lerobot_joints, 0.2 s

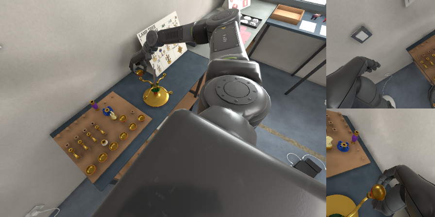R joints 82 72 -106 75 120 -35 -42, 491 -472 164, -1 1 -100, 88 47 -1, 35, tips 15 21 124, 24 71 126, 6 71 125, -10 43 56, -22 42 51. L joints 101 44 -57 94 83 -115 46, 445 241 541, -26 0 -97, -97 0 26, 96, tips 15 12 123, 21 -106 124, 4 -106 125, -13 -107 122, -28 -104 102. Torso joints 382. Base. Head -55 57. Camera 33 -59 701, 31 -44 -84, -82 -58 0
{"right_j1.pos": 81.7, "right_j2.pos": 72.1, "right_j3.pos": -105.7, "right_j4.pos": 75.5, "right_j5.pos": 119.9, "right_j6.pos": -35.3, "right_j7.pos": -42.0, "right_grip.pos": 36, "right_thumb_x.pos": 15.2, "right_thumb_y.pos": 21.3, "right_thumb_z.pos": 124.2, "right_index_x.pos": 23.8, "right_index_y.pos": 70.5, "right_index_z.pos": 125.6, "right_middle_x.pos": 6.1, "right_middle_y.pos": 71.1, "right_middle_z.pos": 125.3, "right_ring_x.pos": -10.3, "right_ring_y.pos": 42.7, "right_ring_z.pos": 56.1, "right_little_x.pos": -21.9, "right_little_y.pos": 41.7, "right_little_z.pos": 51.4, "left_j1.pos": 101.4, "left_j2.pos": 44.4, "left_j3.pos": -57.5, "left_j4.pos": 93.6, "left_j5.pos": 83.4, "left_j6.pos": -115.2, "left_j7.pos": 45.7, "left_grip.pos": 100, "left_thumb_x.pos": 15.0, "left_thumb_y.pos": 12.0, "left_thumb_z.pos": 123.1, "left_index_x.pos": 21.1, "left_index_y.pos": -105.6, "left_index_z.pos": 124.2, "left_middle_x.pos": 4.0, "left_middle_y.pos": -106.2, "left_middle_z.pos": 125.3, "left_ring_x.pos": -12.6, "left_ring_y.pos": -106.9, "left_ring_z.pos": 121.5, "left_little_x.pos": -28.1, "left_little_y.pos": -104.4, "left_little_z.pos": 102.2, "t1.pos": 381.8, "forward.pos": 0.0, "left.pos": 0.0, "turn_left.pos": 0.0, "pan.pos": -54.9, "tilt.pos": 57.0}

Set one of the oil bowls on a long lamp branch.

{"right_j1.pos": 79.8, "right_j2.pos": 71.7, "right_j3.pos": -105.1, "right_j4.pos": 74.9, "right_j5.pos": 121.3, "right_j6.pos": -34.0, "right_j7.pos": -43.6, "right_grip.pos": 20, "right_thumb_x.pos": 17.1, "right_thumb_y.pos": 41.2, "right_thumb_z.pos": 119.3, "right_index_x.pos": 22.5, "right_index_y.pos": 60.1, "right_index_z.pos": 123.4, "right_middle_x.pos": 6.3, "right_middle_y.pos": 62.0, "right_middle_z.pos": 122.1, "right_ring_x.pos": -10.6, "right_ring_y.pos": 42.6, "right_ring_z.pos": 55.7, "right_little_x.pos": -21.5, "right_little_y.pos": 41.6, "right_little_z.pos": 51.4, "left_j1.pos": 101.4, "left_j2.pos": 44.4, "left_j3.pos": -57.5, "left_j4.pos": 93.6, "left_j5.pos": 83.4, "left_j6.pos": -115.2, "left_j7.pos": 45.7, "left_grip.pos": 100, "left_thumb_x.pos": 15.0, "left_thumb_y.pos": 12.0, "left_thumb_z.pos": 123.1, "left_index_x.pos": 21.1, "left_index_y.pos": -105.6, "left_index_z.pos": 124.2, "left_middle_x.pos": 4.0, "left_middle_y.pos": -106.2, "left_middle_z.pos": 125.3, "left_ring_x.pos": -12.6, "left_ring_y.pos": -106.9, "left_ring_z.pos": 121.5, "left_little_x.pos": -28.2, "left_little_y.pos": -104.4, "left_little_z.pos": 102.2, "t1.pos": 381.7, "forward.pos": -0.1, "left.pos": -0.1, "turn_left.pos": 0.0, "pan.pos": -54.9, "tilt.pos": 57.0}
